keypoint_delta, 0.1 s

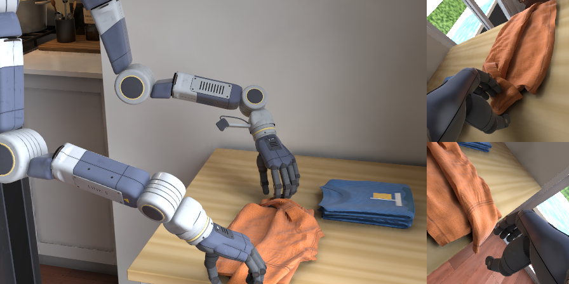R 32 675 1015, 9 100 1, 98 -9 16, 44, tips 15 17 124, 21 76 125, 4 76 126, -12 77 122, -27 79 109. L 136 674 1394, 4 100 -8, -42 9 90, 44, tips 15 -17 124, 21 -77 125, 4 -76 126, -13 -77 121, -28 -79 109. Base. Camera 707, 0 36 93, 100 1 0

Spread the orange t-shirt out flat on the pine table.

R500499500504499500495500498t500500500i500500500m500500500r500500500l500500500 L500499500498500503502499495t500500500i500500500m500500500r500500500l500500500 B500500500
